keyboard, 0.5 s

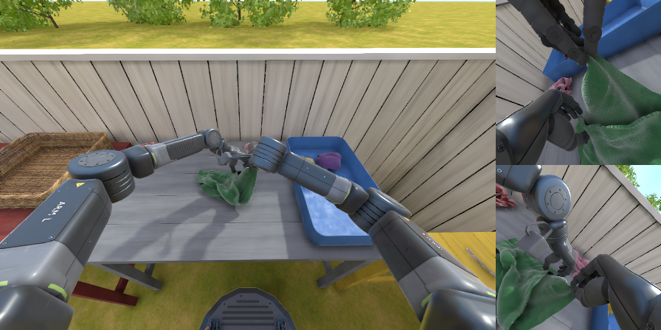R 20 433 424, -2 98 17, -9 -18 98, 0, tips 15 40 124, 22 52 126, 4 51 126, -13 47 121, -28 49 109. L -30 541 501, 3 100 1, -93 4 -37, 34, tips 15 -22 125, 21 -71 125, 4 -69 126, -13 -71 122, -27 -76 109. Base. Head 0 43. Camera 1386, 0 71 70, 100 0 0

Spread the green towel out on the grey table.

L> a5 s2 x18 thumb 0 -8 0 index 0 8 0 middle 0 9 0 ring 0 9 0 little 0 7 0
